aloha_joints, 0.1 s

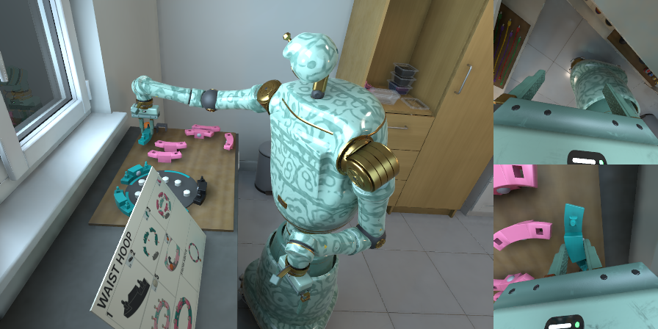R joints 56 59 -18 56 99 -126 -41, 489 -630 861, 1 0 -100, 90 -43 1, 30. L joints -16 -1 -1 136 51 -137 52, 254 237 692, 0 0 -100, 0 -100 0, 110. Torso joints 252. Base. Camera 697 665 1533, -42 -73 -54, -89 45 8
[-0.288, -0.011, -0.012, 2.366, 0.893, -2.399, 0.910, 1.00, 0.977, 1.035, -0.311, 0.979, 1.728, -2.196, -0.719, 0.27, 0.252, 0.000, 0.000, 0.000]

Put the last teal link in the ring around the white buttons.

[-0.289, -0.010, -0.012, 2.366, 0.893, -2.398, 0.910, 1.00, 0.937, 1.109, -0.314, 1.180, 1.929, -2.338, -0.624, 0.00, 0.252, 0.000, 0.000, 0.000]
